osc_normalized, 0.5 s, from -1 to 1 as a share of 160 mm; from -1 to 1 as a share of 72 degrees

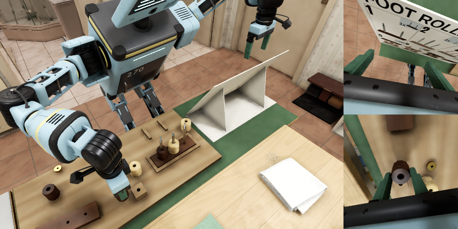R 566 -403 95, 0 0 -100, -100 8 0, 39. L 483 343 252, 0 0 -100, 0 -100 0, 110. Base. Camera 900 -457 702, -56 44 -71, 64 77 -2

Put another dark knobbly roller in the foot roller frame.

[-0.037, 0.248, 0.562, 0.000, 0.000, 0.000, 0.99, 0.000, 0.000, 0.000, 0.000, 0.000, 0.000, -1.00, 0.000, 0.000, 0.000]
